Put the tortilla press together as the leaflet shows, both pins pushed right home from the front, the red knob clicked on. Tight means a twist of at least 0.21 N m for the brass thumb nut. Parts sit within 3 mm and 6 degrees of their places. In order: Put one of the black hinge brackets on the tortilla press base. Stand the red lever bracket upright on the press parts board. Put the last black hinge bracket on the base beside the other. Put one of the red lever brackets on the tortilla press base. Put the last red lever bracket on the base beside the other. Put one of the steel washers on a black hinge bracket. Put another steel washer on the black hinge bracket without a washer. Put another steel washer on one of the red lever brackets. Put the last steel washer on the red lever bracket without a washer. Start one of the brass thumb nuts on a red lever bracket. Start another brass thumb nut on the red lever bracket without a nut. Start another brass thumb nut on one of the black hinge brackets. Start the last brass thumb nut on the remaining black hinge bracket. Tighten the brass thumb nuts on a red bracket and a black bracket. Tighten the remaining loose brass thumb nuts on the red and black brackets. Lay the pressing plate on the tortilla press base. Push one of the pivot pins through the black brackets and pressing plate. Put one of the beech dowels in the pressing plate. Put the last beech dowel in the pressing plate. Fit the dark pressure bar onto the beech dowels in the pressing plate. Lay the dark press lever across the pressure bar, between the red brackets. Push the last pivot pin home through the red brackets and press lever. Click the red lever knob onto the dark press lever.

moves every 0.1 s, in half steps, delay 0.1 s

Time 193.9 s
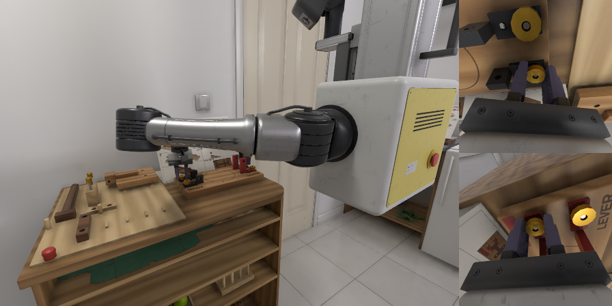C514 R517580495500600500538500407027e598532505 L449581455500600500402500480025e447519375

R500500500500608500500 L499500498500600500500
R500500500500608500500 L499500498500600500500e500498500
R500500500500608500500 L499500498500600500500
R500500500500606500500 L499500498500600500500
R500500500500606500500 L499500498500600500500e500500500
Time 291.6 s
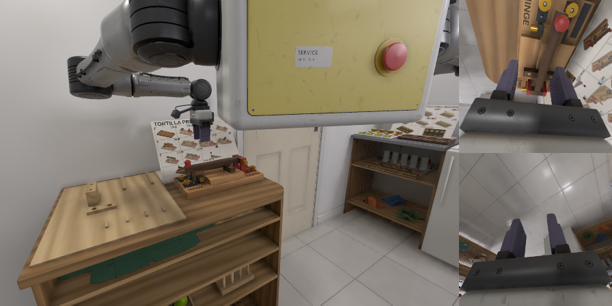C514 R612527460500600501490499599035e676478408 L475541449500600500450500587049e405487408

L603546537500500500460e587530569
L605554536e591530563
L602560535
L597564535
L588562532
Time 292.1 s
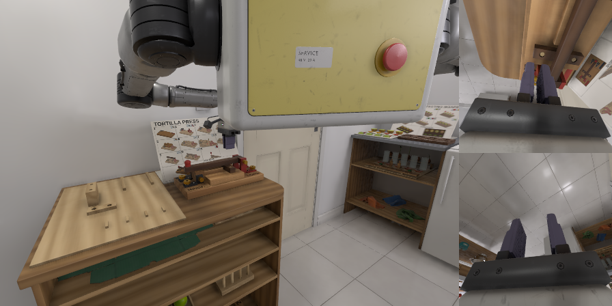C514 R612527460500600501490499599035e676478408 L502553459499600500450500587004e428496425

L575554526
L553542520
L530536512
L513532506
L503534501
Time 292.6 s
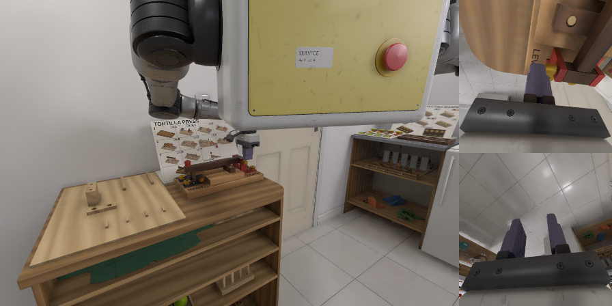C514 R612526460500600501490499599035e676478408 L519566465499600500450500587000e447505431

L500526500
hold
L500502500
hold
hold
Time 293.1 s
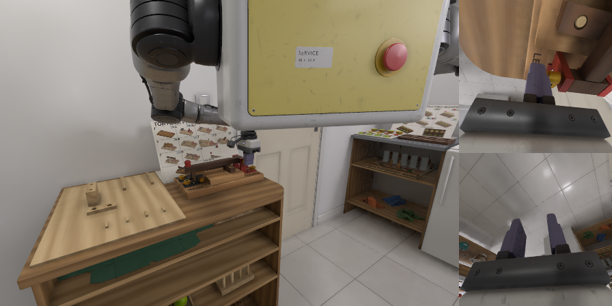C514 R612526460500600501490499599035e676478408 L520572466500600500450500587000e448507431

L497500503
L495500509
L494500511
L495500510
hold
L499500503
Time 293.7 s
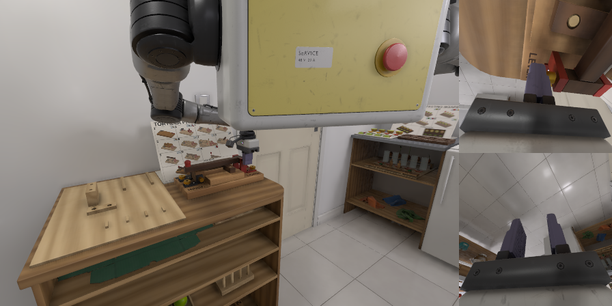C514 R612526460500600501490499599035e676478408 L519572467500600500450500587000e448507431

hold
hold
L502478495
L504454488e490474506
L491446482e475468503
L472448477e457470495
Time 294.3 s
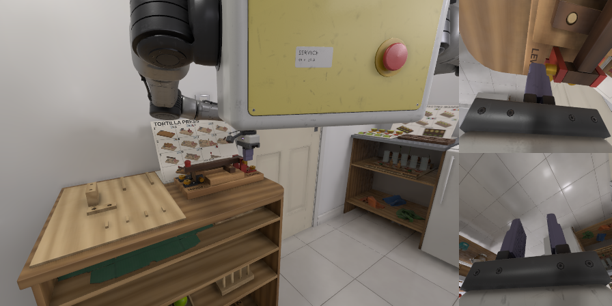C514 R612526460500600501490499599035e676478408 L519565466500600500450500587000e447505431

L441448471e433470483
L418444466500500500540e411466471
L404448465499500498540e403464461
L397454463498500501540
L395456464498500501540
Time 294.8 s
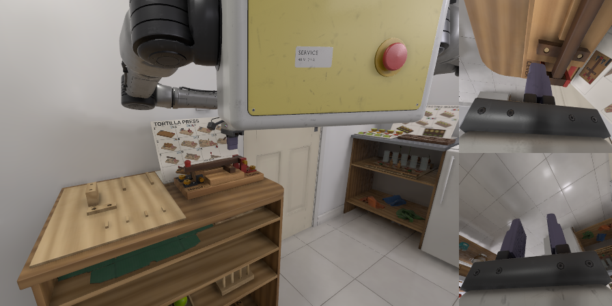C514 R612527460500600501490499599035e676478407 L500551457500600501450500587000e428496425

L396458466498500501540
L404464469498500501540
L417470475500500500533
L439480481
L461488488
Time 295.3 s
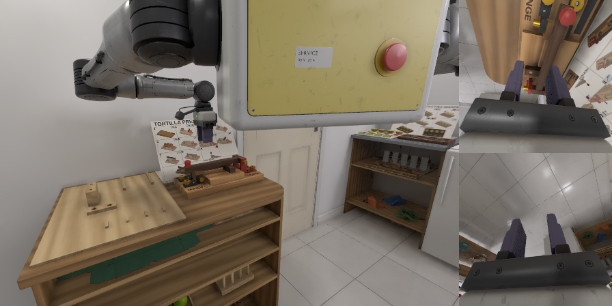C514 R612526460500600501490499599035e676478407 L475541448500600501450500587040e405488408

L481494495
hold
hold
hold
hold
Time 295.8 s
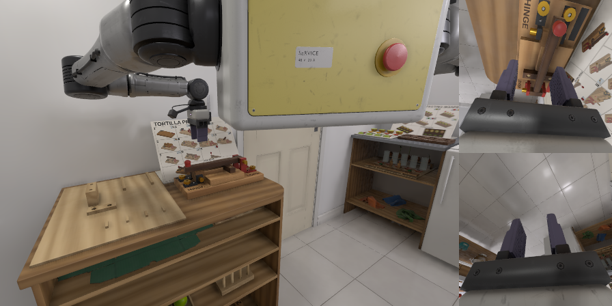C514 R612526460500600501490499599035e676478407 L471540447500600500450500587050e402487404

hold
hold
hold
hold
hold
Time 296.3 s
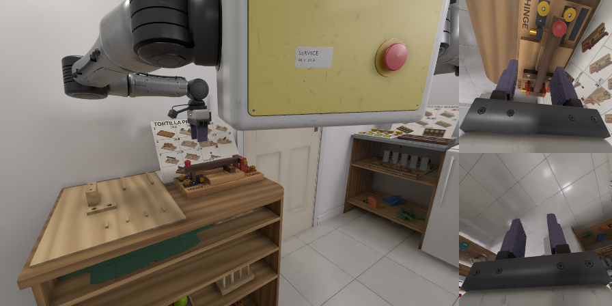C514 R612526460500600501490499599035e676478408 L471540447500600500450500587050e402487404

done
